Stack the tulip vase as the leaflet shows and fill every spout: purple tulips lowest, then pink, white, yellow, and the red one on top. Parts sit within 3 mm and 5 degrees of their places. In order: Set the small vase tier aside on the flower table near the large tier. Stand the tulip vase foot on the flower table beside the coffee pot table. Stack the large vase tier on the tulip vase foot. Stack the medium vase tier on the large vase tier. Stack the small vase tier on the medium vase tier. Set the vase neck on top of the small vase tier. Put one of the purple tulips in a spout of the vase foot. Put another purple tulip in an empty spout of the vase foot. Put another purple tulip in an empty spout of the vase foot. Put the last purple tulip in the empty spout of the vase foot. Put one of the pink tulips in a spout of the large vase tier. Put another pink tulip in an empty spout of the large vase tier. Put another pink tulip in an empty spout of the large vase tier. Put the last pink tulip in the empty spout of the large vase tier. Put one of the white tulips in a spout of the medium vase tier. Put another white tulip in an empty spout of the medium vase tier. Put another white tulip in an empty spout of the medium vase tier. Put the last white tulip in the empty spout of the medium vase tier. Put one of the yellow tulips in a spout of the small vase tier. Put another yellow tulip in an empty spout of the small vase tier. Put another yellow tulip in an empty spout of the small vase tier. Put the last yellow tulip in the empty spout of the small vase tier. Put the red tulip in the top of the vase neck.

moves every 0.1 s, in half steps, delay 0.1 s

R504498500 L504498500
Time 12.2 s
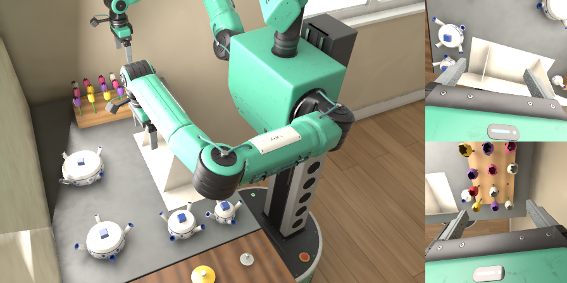C543 R414705590500600500450500587110e491628639 L453701463501600499450501587110e507656388

R504494500 L502496500
R502486500e494492500 L502488498e498490502
R502476500e494480500 L504476498e498480500
R504466498e494470500 L504466498e498470502
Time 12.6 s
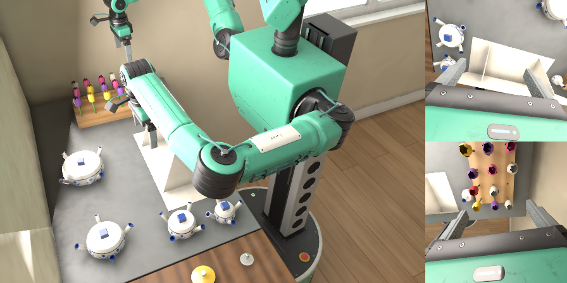C543 R414704590500600500450500587110e491627639 L453700463501600499450501587110e507655388

R504458498e496464500 L504458500e498462502
R502448500e496458500 L502450500e498454504
R502442500e498456500 L502442500e498450504
R504446500e498458500 L504448500e498454502
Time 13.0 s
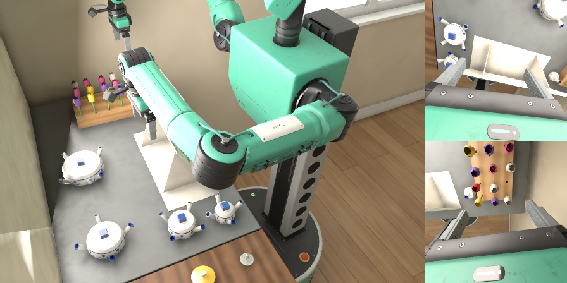C543 R414694590500600500450500587110e491619639 L453690463501600499450501587110e507646388

R504454498e496460500 L504454498e498458502
R504456498e494460500 L504458498e498460502
R502456498e494460500 L502456498e498458502
R502454500e494460500 L502454500e498458502
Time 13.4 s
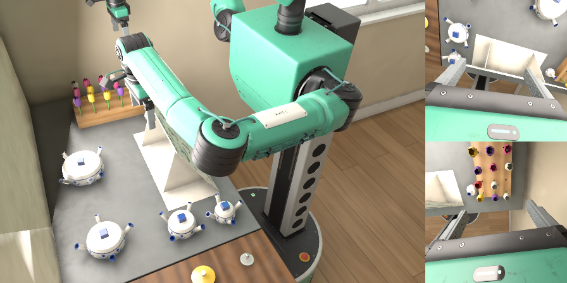C543 R414684590500600500450500587110e491609639 L453680463501600499450501587110e507637388

R504454500e496458500 L504454500e498458502
R504452500e496458500 L504454500e498456502
R504452500e494458500 L504454498e498456502
R502454498e494458500 L504454498e498458502
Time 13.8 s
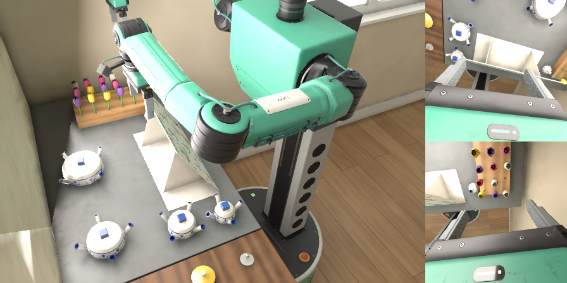C543 R414675590500600500450500587110e491600639 L453671463501600499450501587110e507627388

R502454498e494458498 L504454498e498458502
R504456500e496462500 L502456498e498460502
R504456500e496462500 L502458500e498460502
R504458498e494462500 L504460500e498460502
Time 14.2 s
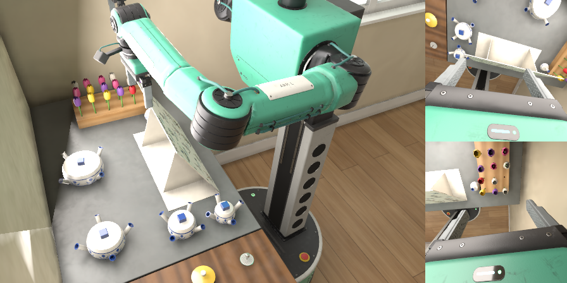C543 R414665590500600500450500587110e491591639 L453661463501600500450501587110e507618388

R504458498e494462500 L504460500e498460502
R504458500e494462500 L504456498e498460502
R504456500e494460500 L504456498e498460502
R502458500e494460500 L504458500e498460502
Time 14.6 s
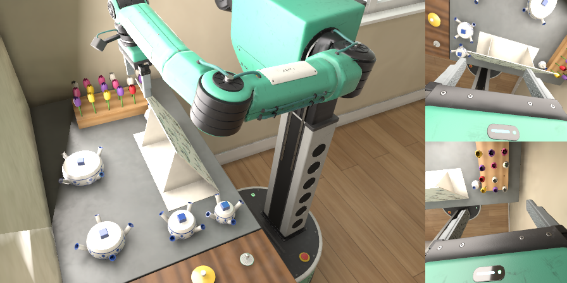C543 R414657590500600500450500587110e491582639 L453653463501600499450501587110e507609388

R504464498e492462500 L504466500e498464502
R504474498e492472500 L504476500e498474502
R504486500e494486500 L502486498e498486502
R504494500
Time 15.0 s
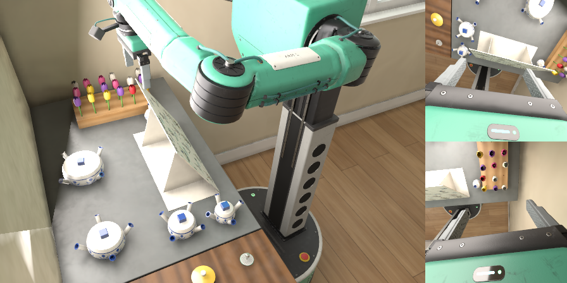C543 R414651590500600500450500587110e491573639 L453647463501600499450501587110e507601388

hold
hold
hold
L510490486
L514482470
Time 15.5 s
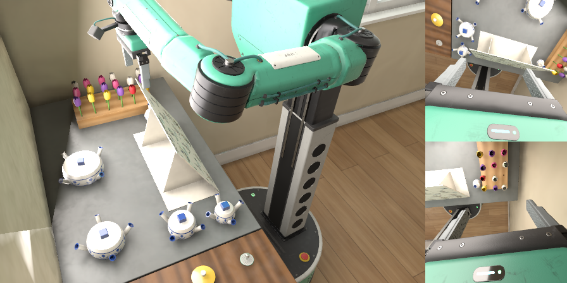C543 R414650590500600500450500587110e491573639 L453646463501600499450501587110e507601388

L520472450
L527464434
L531458420
L535456412
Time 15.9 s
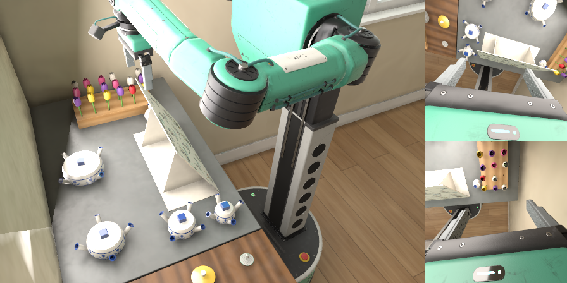C543 R414650590500600500450500587110e491573639 L456641454501600500450501587110e513599381

L535454410e562482448
L533454412e570458455
L535452412e572460459
L535452412500500502500e568474463
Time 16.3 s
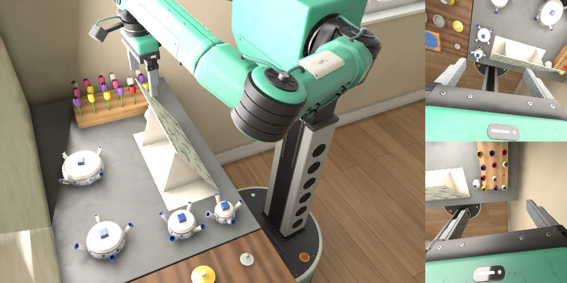C543 R414650590500600500450500587110e491573639 L463632435501600500450500587110e527594370

L533454410e572468467
L533454410e570468473
L531458420e556484478
L527464434e548484484
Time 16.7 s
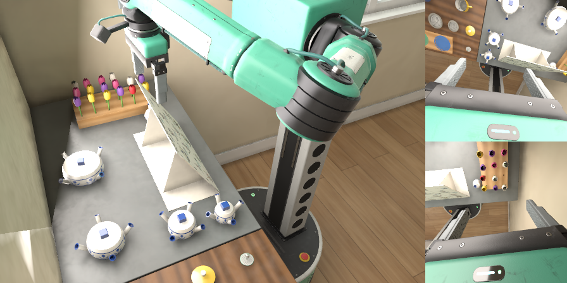C543 R414650590500600500450500587110e491573639 L469622416500600500450500587110e543587362

L518472452e538472494
L514480466
L510490482
hold
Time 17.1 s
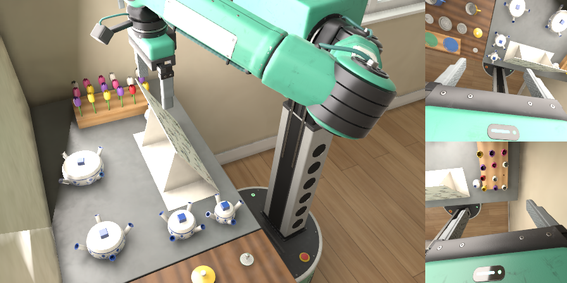C543 R414650590500600500450500587110e491573639 L473616405500600500450500587110e552583360

hold
hold
hold
hold
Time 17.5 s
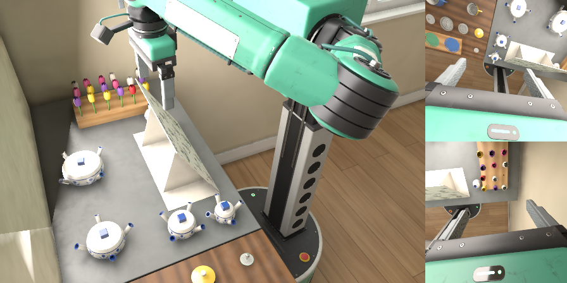C543 R414650590500600500450500587110e491573639 L473616404500600500450500587110e553583360

L506498500
L508498500
hold
L504498498
hold
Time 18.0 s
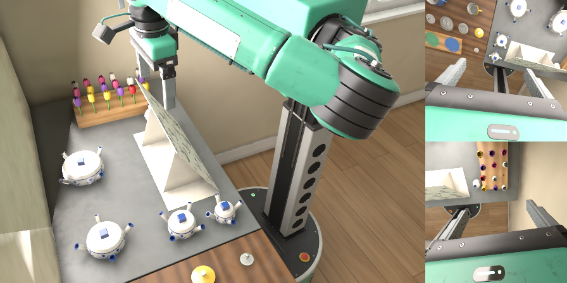C543 R414650590500600500450500587110e491573639 L474616404500600500450500587110e553583360

hold
B498501503
B491507515
B481515533
B472521549
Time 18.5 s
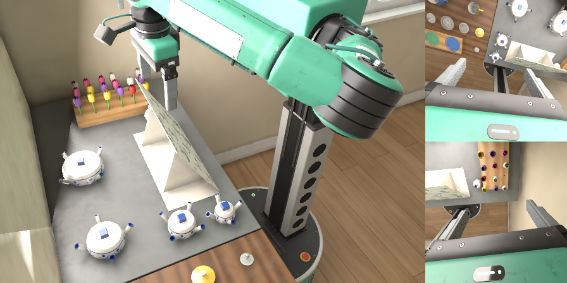C543 R413651588501600500449500586110e490573638 L476616403501600500449500586110e557583359

B467524556
B467524555
B473520546
B483513529
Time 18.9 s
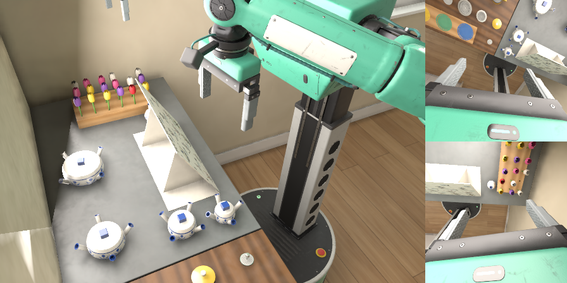C543 R422649561500600501436499577110e488572623 L513616387500600500436499577110e597584358

hold
hold
hold
hold
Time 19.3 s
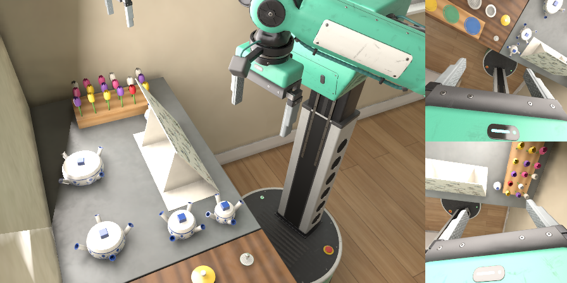C543 R424650553500600501433500574110e487573618 L522616385500600500432500574110e609583359

hold
hold
hold
hold
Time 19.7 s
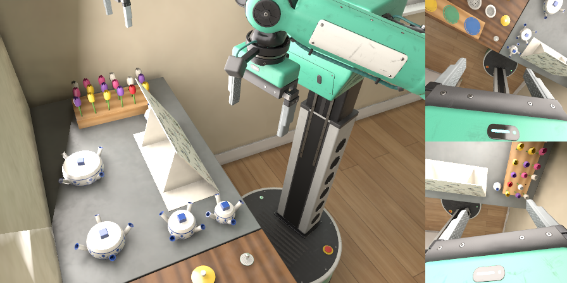C543 R424650553500600501433500574110e488573618 L523616385500600500432500574110e610583359

hold
hold
hold
R510498500
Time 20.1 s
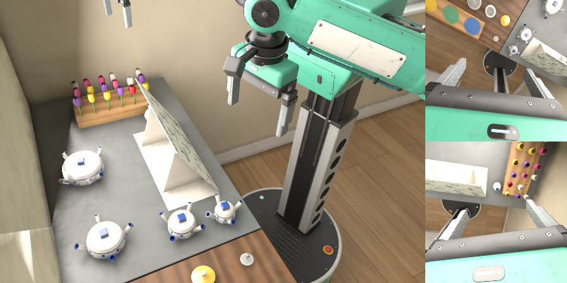C543 R423651553500600500433500574110e487573618 L522616385500600500432500574110e609583359

R513506497498500500500e493516504
R514518493495498497500e488530509
R515528489493496494500e485540513
R518538484492496492500e482550514
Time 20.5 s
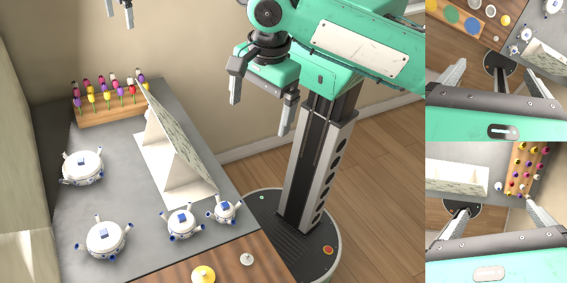C543 R425652552501600499432502573110e487575619 L523616385500600500432500574110e609583359

R526544477490494491500e478562513
R532548466488492489500e473574512
R538550453488488489500e467580509
R543552440488484489500e461586501
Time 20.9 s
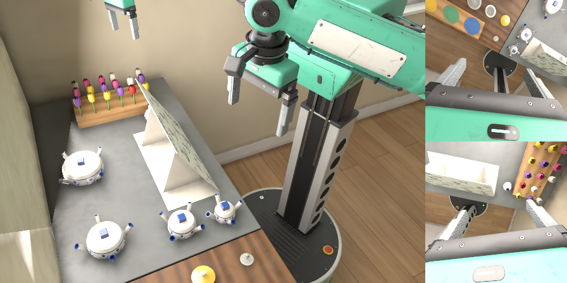C543 R429662548508599492429512570110e483587623 L522616385500600500432500574110e609583359

R545552428486482489500e455592492
R550548417486478489500e451592482
R555542406488474491500e443592470
R560534399487470493500e438586457
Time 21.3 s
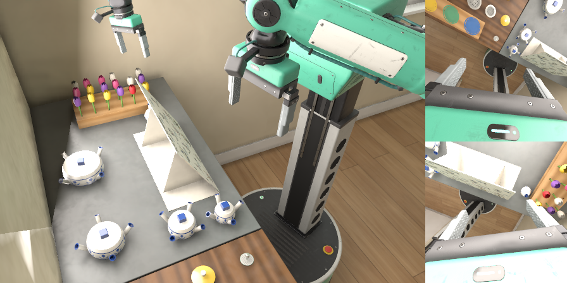C543 R438673533519597484422524558110e475606621 L522616385500600500432500574110e609584359

R566524392489466495500e435580446
R571518391490464498500e432570431 Le498500500
R572508392492462500500e431558418
R574498394493458504500e430542406
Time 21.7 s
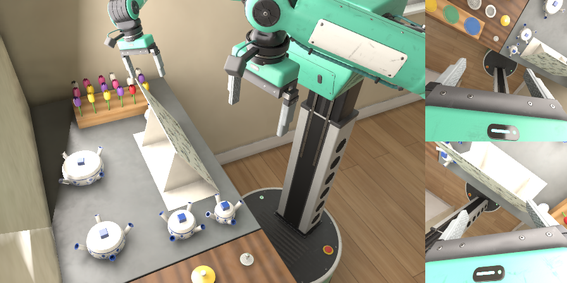C543 R451680511527595482412531536110e462622610 L522616385500600500432500574110e609583359

R576494403494458507500e434524403
R573488414495460511500e441508400
R571484426499460514500e445498399
R565484439501462515500e453484395
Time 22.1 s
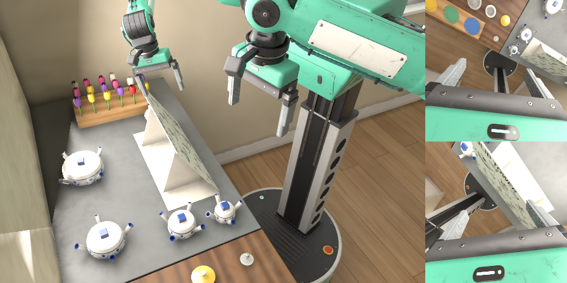C543 R467679489527596487404528506110e448628590 L522616385500600500432500574110e609583359

R559484450502464517500e461476403
R551484458502466519500e469466404
R545486467502470517500e476464416
R536488476504474517500e481464424
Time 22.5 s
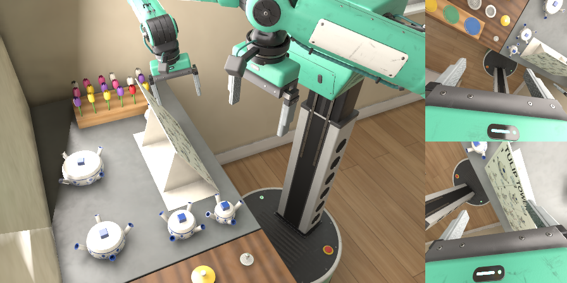C543 R479676478517598494403515480110e440623569 L522616385500600500432500574110e609583359

R529486482502478517500e489460434 Le496496501
R526492487503480515500e493466443
R518492492504484511500e496468454
R512494494502490509500e500476465
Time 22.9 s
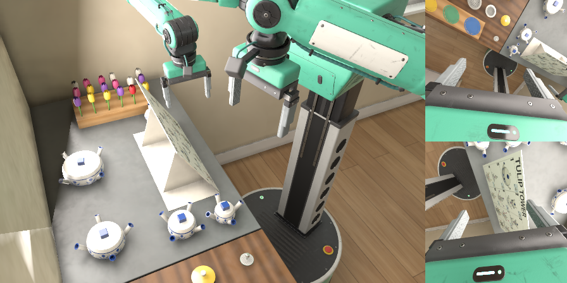C543 R485674473505600499407504463110e437615555 L523616385500600500432500574110e610583359

R509494498501494506500
hold
hold
R501500502500500500500
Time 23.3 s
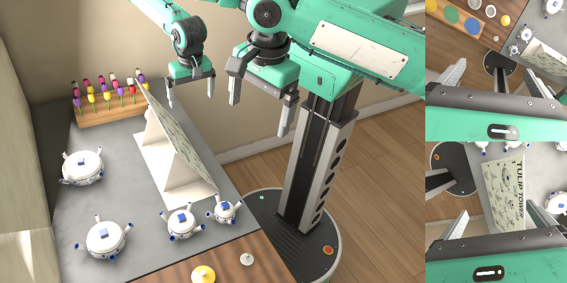C543 R487673472500600500409500458110e437611550 L523616385500600500432500574110e609583359

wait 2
R502498500
hold
R504496501
hold
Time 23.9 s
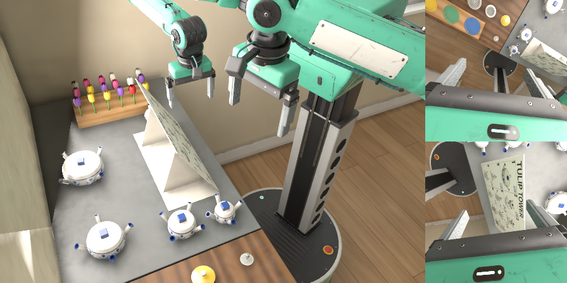C543 R487673472500600500409500458110e437611550 L523616385500600500432500574110e609583359

hold
hold
R509512496500500500460
R515530487500500500460
R522550476500500500460
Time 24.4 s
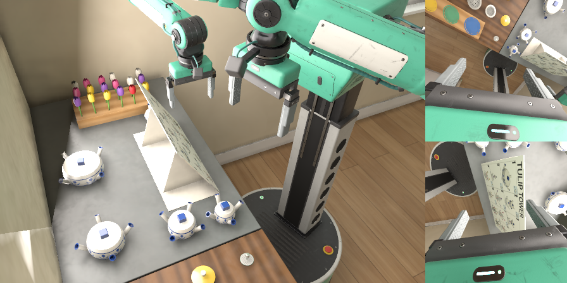C543 R488674472500600500409500458109e437612549 L523616385500600500432500574110e609583359

R528564468500500500463
R534576461
R539584458e506546423
R539588458e509550426
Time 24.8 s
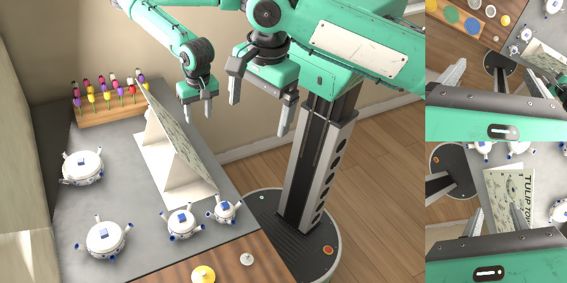C543 R493687465500600500409501458050e437619538 L523616385500600500432500574110e609583359

R539588458e512550429
R539588458
R537586457
R537588457
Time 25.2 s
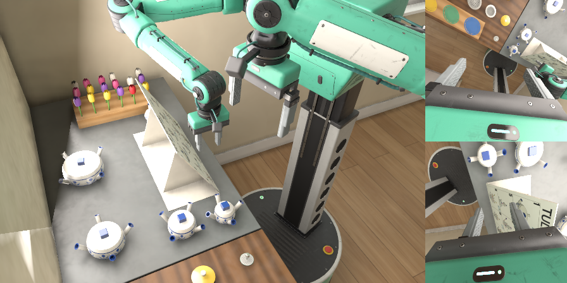C543 R501707455500600501409500458050e440630522 L523616385500600500432500574110e610583359

R535586457
R535588457
R532586458
R529578462e536550453
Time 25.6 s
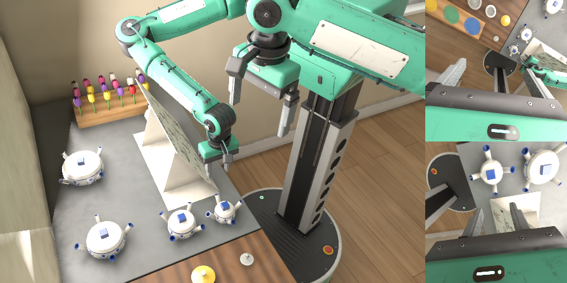C543 R509726446500600501409500458050e446644509 L523616385500600500432500574110e610583359

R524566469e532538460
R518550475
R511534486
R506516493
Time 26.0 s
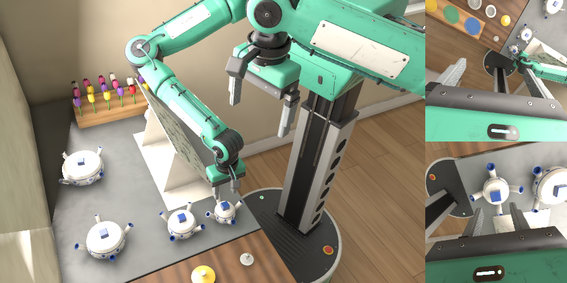C543 R514741438500600501409500458050e453653501 L523616384500600500432500574110e610583359

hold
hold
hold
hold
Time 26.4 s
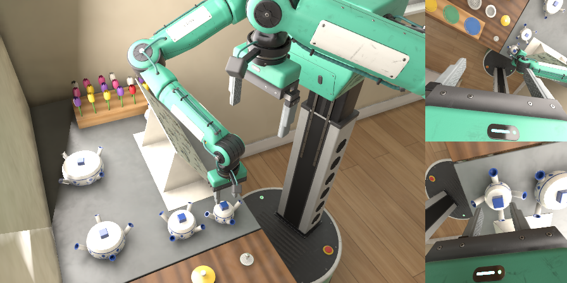C543 R515743437500600500409500458050e454654500 L523616385500600500432500574110e610583359

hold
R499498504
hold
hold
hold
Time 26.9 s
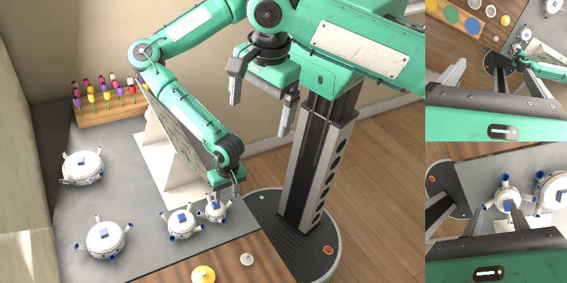C543 R514743437500600500409500458050e454654500 L523616384500600500432500574110e610583359

R485496503
R470494503
R464494504
R468496505500498500500
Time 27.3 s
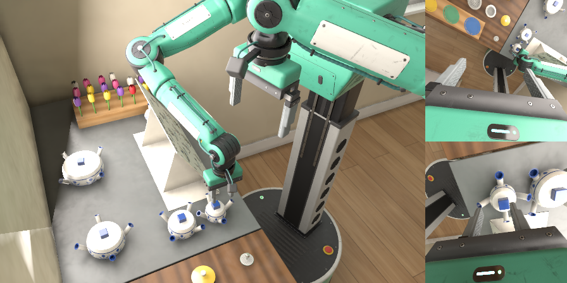C543 R510742437500600500409500458050e453653501 L523616384500600500432500574110e610583359

R481498504
hold
R501498502
hold
hold
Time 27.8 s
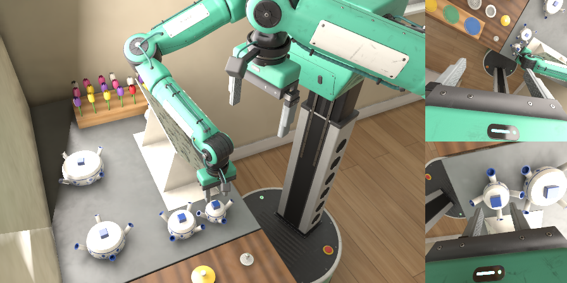C543 R507742438500600500410500457050e451652504 L523616385500600500432500574110e610583359

hold
R500518502
R500538502500500502500
R501546502
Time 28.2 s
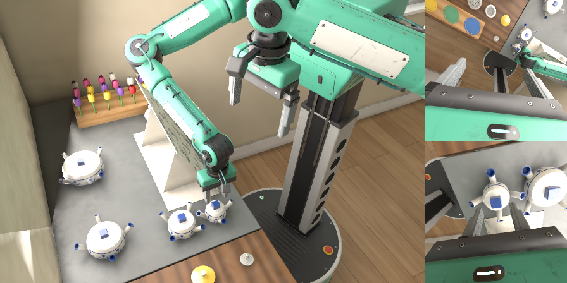C543 R507745438500600500410500457050e451653504 L523616385500600500432500574110e610583359

R502540500e512520494
R500536502e510516494
R500528502
R501514502
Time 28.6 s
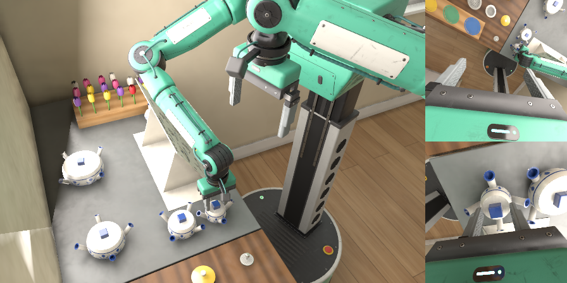C543 R507754438499600500410500457050e454657503 L523616384500600500432500574110e610583359

hold
hold
R501502502500500500460
R501502502500500500460
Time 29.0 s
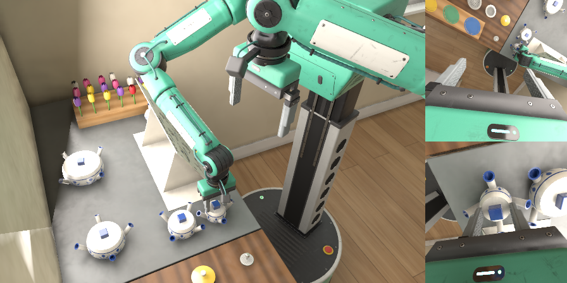C543 R507754438499600500410499457048e454658503 L523616385500600500432500574110e610583359

R500500502500500500462
hold
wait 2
R500486502
R500470502
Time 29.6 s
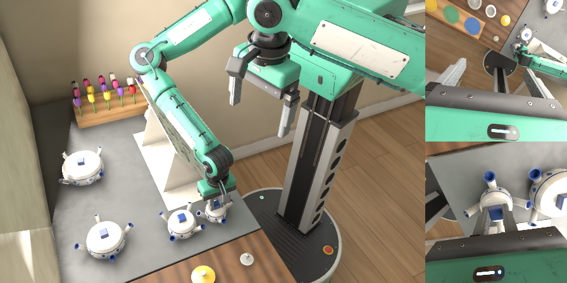C543 R507754438499600500410499457023e454658503 L523616385500600500432500574110e610583359

R499452498
R497442493
R491430477
R480422461e490452483
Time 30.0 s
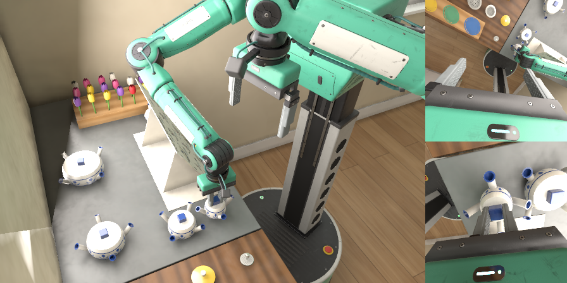C543 R507746437499600500410499457023e452654503 L523616385500600500432500574110e610583359

R462422452e490448483
R445428452e487450493
R427442462
R412452471498500500500
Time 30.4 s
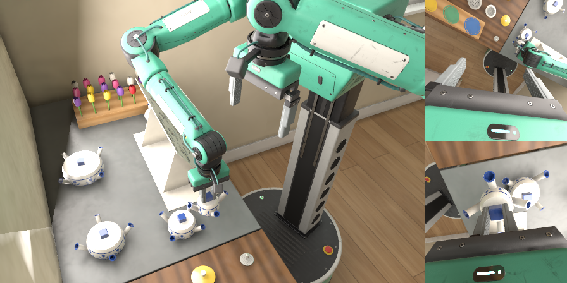C543 R499731427499600500410500457023e450644500 L523616384500600500432500574110e610583359

R402468481
R398482487
R397496494e489490520
R397504501e492496519
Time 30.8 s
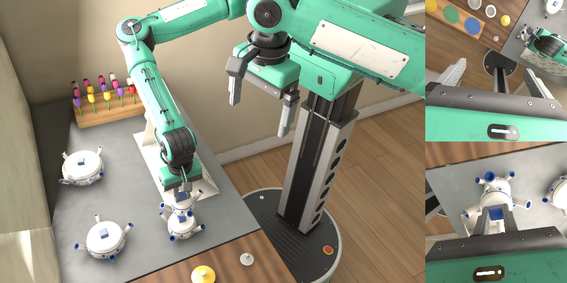C543 R479724422500600500410500457023e446639505 L523616385500600500432500574110e610583359

R398510515e490500526
R403516529e488504532
R411522547e487510546
R420526561500502500500e486508550
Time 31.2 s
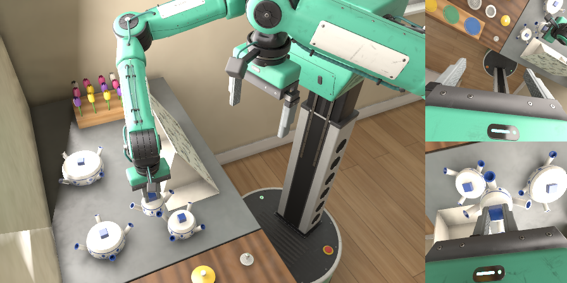C543 R457726424500600500410500457023e444638511 L523616384500600500432500574110e610583359

R429530574
R439534578
R445538579
R447542576
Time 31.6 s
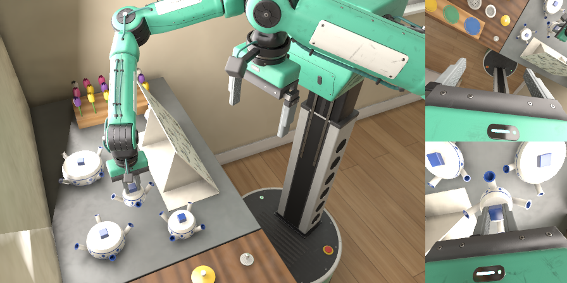C543 R441733438500600500409500458023e441640524 L523616385500600500432500574110e610583359

R458548564
R471550547e504522519
R486546524e506520499
R496538509e507518489
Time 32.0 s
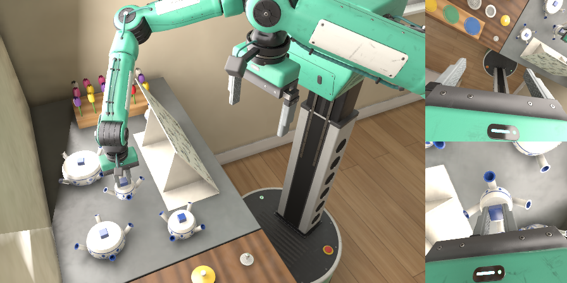C543 R431744452500600500409500458023e440644534 L522616385500600500432500574110e610583359

R504532501e508518485
R504528501
R502524500
R501522502
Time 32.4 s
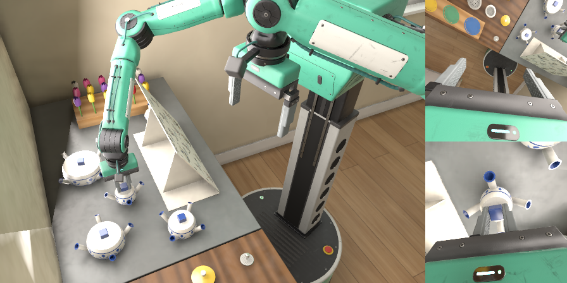C543 R431752453500600500409500458023e441648532 L523616385500600500432500574110e610583359

R502512500
R502502500
hold
hold
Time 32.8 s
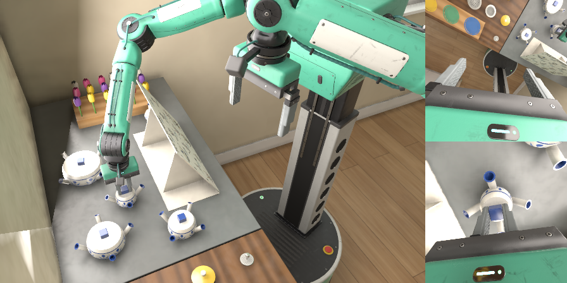C543 R431755453500600500409500458023e442650531 L523616385500600500432500574110e610583359

R502502500498500500527
hold
hold
hold
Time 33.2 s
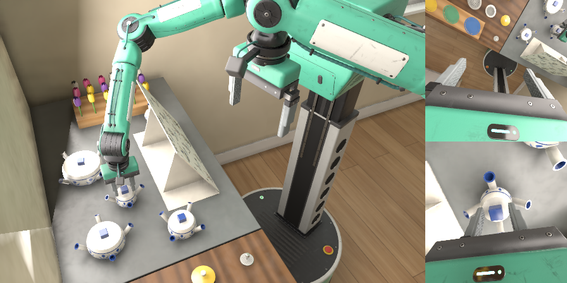C543 R431754453500600500409500458051e442650532 L523616385500600500432500574110e610583359

R501500502
R501486502
R501468502
R500442502
